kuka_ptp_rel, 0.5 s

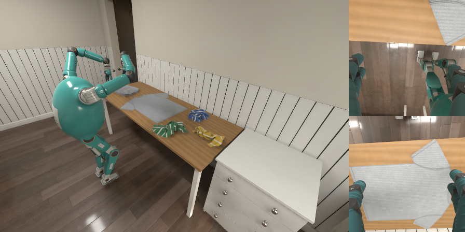R joints 109 33 -55 79 101 -114 -16, 439 -11 1183, 0 0 -100, 0 100 0, 126, tips 0 -75 146, 12 74 147, -12 74 147. L joints -22 144 24 103 -45 67 -67, 395 340 1077, 0 0 -100, 0 -100 0, 126, tips 0 75 145, 12 -74 147, -12 -74 147. Torso joints 485. Base. Camera -267 -1366 1666, 62 59 -52, 71 -70 5

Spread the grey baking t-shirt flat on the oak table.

SET_base({forward -26.2, left -72.6, turn_left 0.44})
